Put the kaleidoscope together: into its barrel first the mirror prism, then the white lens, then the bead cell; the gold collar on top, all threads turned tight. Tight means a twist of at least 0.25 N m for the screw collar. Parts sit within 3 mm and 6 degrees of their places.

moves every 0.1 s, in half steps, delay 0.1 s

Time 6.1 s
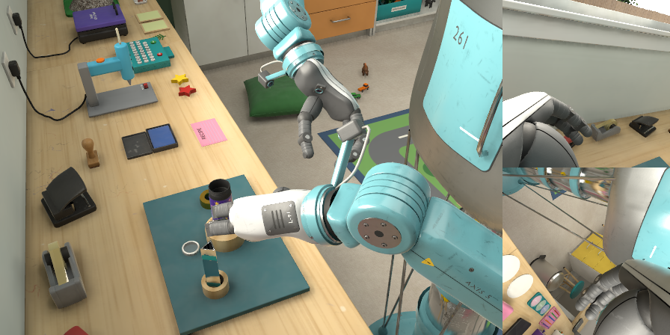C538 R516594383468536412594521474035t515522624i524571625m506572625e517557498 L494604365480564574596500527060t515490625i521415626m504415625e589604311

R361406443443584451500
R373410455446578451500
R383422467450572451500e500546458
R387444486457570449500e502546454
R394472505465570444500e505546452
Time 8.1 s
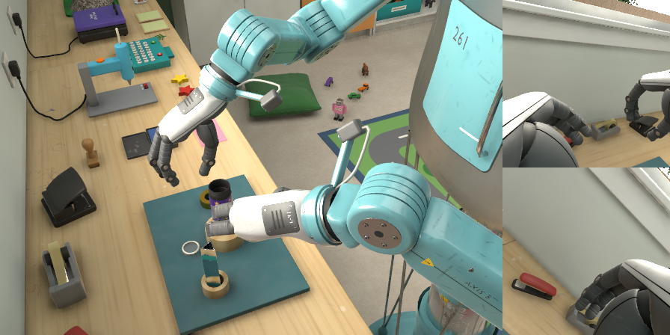C538 R470611396495600499407495464035t515522624i524571625m506572625e525588467 L493604365480564574596500527060t515490625i521415626m504415625e589604311

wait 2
R500500500500500500500
hold
L500502500
R500508500e506516494 L500510500e499510503
R500524500e509538487 L500524500e499526503
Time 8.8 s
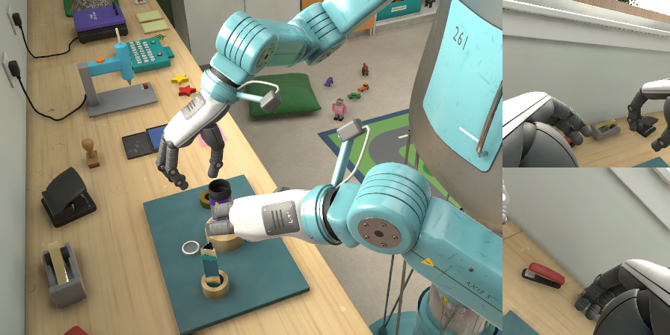C538 R472613396500600500406500465035t515522624i524571625m506572625e526589466 L494604365480564574596500527060t515490625i521415626m504415625e589604312

R500540500e510556486 L499538498e499542503
R497550499499500498500e510562486 L499550498e501548502
R499556498e511564488 L500556500e504548502
R500550500e506558491 L501550502e501546502
R500546500e505554492 L501546502e498546501
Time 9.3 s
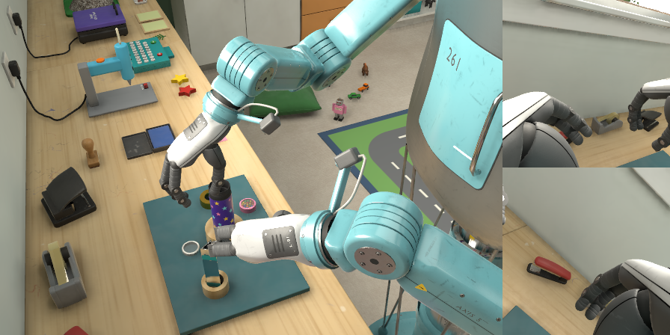C538 R471625396501600500406501465035t515522624i524571625m506572625e529604463 L493616365480564574596500527060t515490625i521415626m504415625e590616312

R500544500e502554492 L500542500e497544499
R500544500e502554492 L499542498e497544499
R500540500e502552492 L499542498e497544499
R500540500e502552492 L500540500e497544499
R500540500e503552489 L501538502e496544498
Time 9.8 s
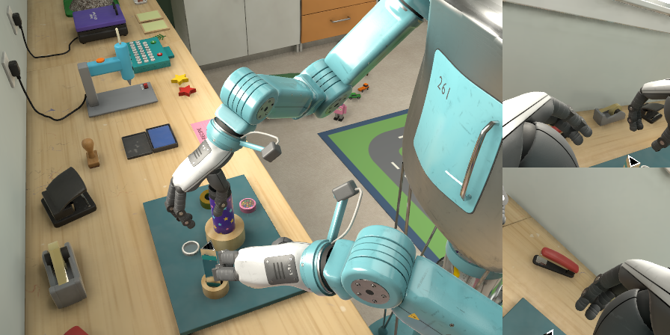C538 R472637396501600500406501465035t515522624i524571625m506572625e529619462 L493628365480564574596500527060t515490625i521415626m504415625e590628312

R500536500e501554487 L500536500e494544499
R500524500e500548486 L500526500e492540498
R501510502501500502500e503530486 L500510500e493524500
Le497506499
hold
